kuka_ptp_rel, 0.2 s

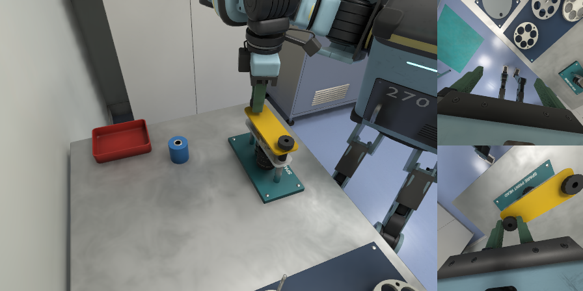R joints 139 65 -88 122 -72 102 -68, 406 -296 137, 0 0 -100, 79 62 0, 28. L joints 151 30 -95 95 -63 98 -114, 483 130 216, 0 0 -100, 0 -100 0, 110. Torso joints 364. Base. Camera 837 -53 491, -55 -44 -71, -63 77 1

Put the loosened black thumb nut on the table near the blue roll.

R: PTP_REL {A1 -2.43, A2 -0.13, A3 2.88, A4 -0.07, A5 -0.45, A6 1.17, A7 -24.57}
R: GRIP(0.0)
L: PTP_REL {A1 0.01, A2 -0.03, A3 0.00, A4 -0.05, A5 0.01, A6 0.02, A7 -0.02}
